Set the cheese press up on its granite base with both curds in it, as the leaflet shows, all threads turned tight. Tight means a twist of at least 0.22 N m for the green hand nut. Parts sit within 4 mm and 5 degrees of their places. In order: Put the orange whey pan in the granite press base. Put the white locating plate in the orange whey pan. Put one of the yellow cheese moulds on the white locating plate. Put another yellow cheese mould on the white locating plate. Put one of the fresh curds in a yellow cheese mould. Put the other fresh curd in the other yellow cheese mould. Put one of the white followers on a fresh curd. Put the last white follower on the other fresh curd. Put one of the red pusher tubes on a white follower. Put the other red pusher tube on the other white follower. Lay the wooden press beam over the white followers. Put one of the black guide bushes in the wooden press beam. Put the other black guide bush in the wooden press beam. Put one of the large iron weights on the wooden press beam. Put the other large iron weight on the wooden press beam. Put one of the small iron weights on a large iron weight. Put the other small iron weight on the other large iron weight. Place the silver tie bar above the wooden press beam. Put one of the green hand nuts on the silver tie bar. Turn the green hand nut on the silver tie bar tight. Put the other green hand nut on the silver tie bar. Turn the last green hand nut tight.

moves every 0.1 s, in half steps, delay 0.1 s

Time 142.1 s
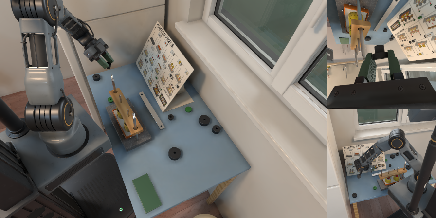C554 R440676436560571463553500585027e411582391

R526434423498534499500
R524448426498528499500
R519472442498522499500
R512500463500514500500
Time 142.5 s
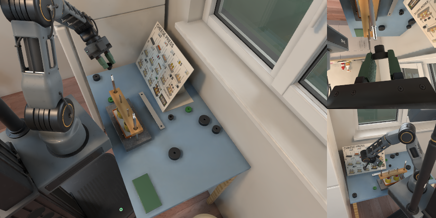C554 R445665422552571453568499573027e414576381

R505514482500508500500
hold
R501502498
hold
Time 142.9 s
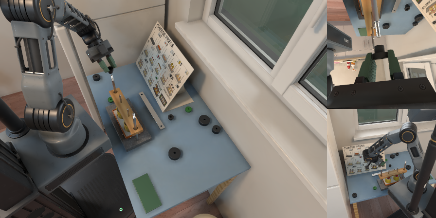C554 R446666418549571450572499570027e415575379

hold
R502514501
R502526501499500502500
R502530501
R500530500
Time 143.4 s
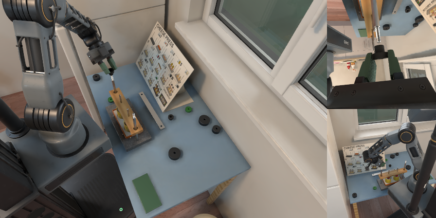C554 R446671418549571449572500570027e415576382

R500532500
R500538500
R500538500
R500538500
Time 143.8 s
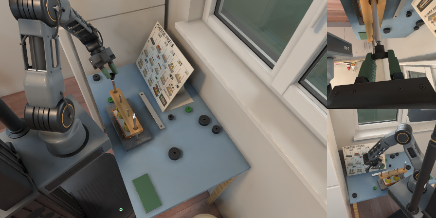C554 R446678418549571449572500570027e416579387

R500542500
R502548501
R502550501
R500548500
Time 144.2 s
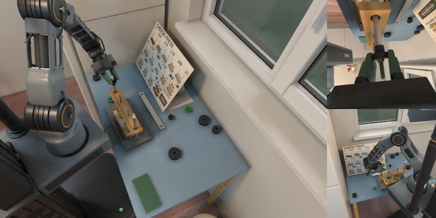C554 R446688418549571449572500570027e417584394

R500546500500500500500
R500542500
R500532500
R500518500
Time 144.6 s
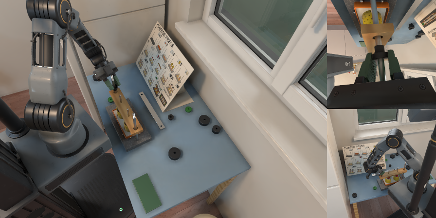C554 R446697418549571449572501570027e417588399

R500508500
hold
R500500500
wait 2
R500504500
R501506498
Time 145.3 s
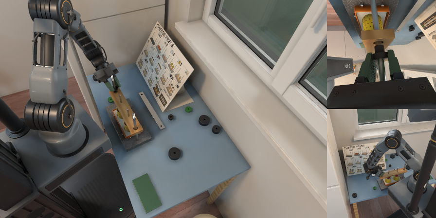C554 R446698418549571449572500570027e417590400

R501508498
R499508497
R500510500
R500510500
